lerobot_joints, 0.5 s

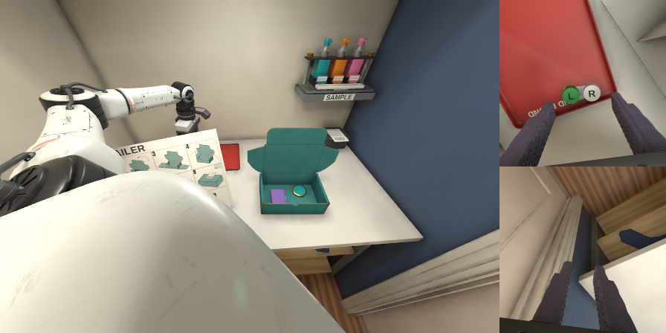R joints 120 51 -111 118 92 -71 52, 478 -192 241, 34 8 -94, -24 97 0, 30. L joints 112 93 -123 72 -92 81 -68, 309 690 87, -6 5 -100, -74 -68 1, 76. Torso joints 384. Base. Head 50 44. Camera 123 64 558, 46 56 -69, 77 -64 0
{"right_j1.pos": 119.8, "right_j2.pos": 50.9, "right_j3.pos": -110.9, "right_j4.pos": 117.7, "right_j5.pos": 91.5, "right_j6.pos": -71.2, "right_j7.pos": 52.2, "right_grip.pos": 23, "left_j1.pos": 112.1, "left_j2.pos": 92.9, "left_j3.pos": -122.8, "left_j4.pos": 71.9, "left_j5.pos": -91.7, "left_j6.pos": 81.4, "left_j7.pos": -67.8, "left_grip.pos": 60, "t1.pos": 384.3, "forward.pos": 0.0, "left.pos": 0.0, "turn_left.pos": 0.0, "pan.pos": 50.4, "tilt.pos": 43.5}

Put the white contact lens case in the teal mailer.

{"right_j1.pos": 119.8, "right_j2.pos": 50.9, "right_j3.pos": -110.9, "right_j4.pos": 117.7, "right_j5.pos": 91.5, "right_j6.pos": -71.2, "right_j7.pos": 52.2, "right_grip.pos": 23, "left_j1.pos": 111.8, "left_j2.pos": 93.1, "left_j3.pos": -123.0, "left_j4.pos": 71.9, "left_j5.pos": -91.5, "left_j6.pos": 80.4, "left_j7.pos": -67.6, "left_grip.pos": 60, "t1.pos": 384.4, "forward.pos": 0.0, "left.pos": 0.1, "turn_left.pos": 0.0, "pan.pos": 50.3, "tilt.pos": 43.5}
